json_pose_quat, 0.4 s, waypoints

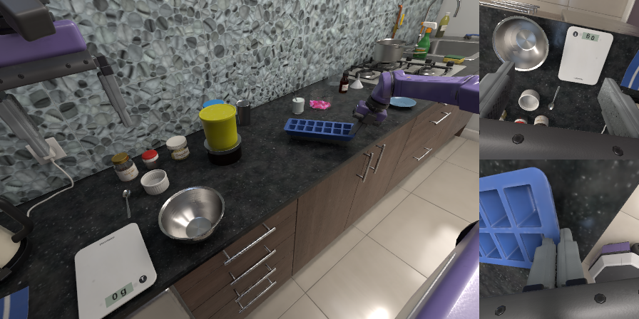R 518 -635 57, 29 19 -94, -79 -50 -35, 6. L 489 132 413, 0 0 -100, 0 100 0, 94. Camera 142 97 542, 69 -40 -61, -57 -82 -11
{"right": {"position": [0.518, -0.635, 0.057], "rotation": [0.155, -0.862, 0.475, -0.085], "gripper": 0.006}, "left": {"position": [0.489, 0.132, 0.413], "rotation": [0.001, 0.000, 1.000, 0.000], "gripper": 0.094}}

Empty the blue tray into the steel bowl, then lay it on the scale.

{"right": {"position": [0.499, -0.562, 0.128], "rotation": [0.154, -0.883, 0.441, -0.051], "gripper": 0.005}, "left": {"position": [0.488, 0.132, 0.413]}}
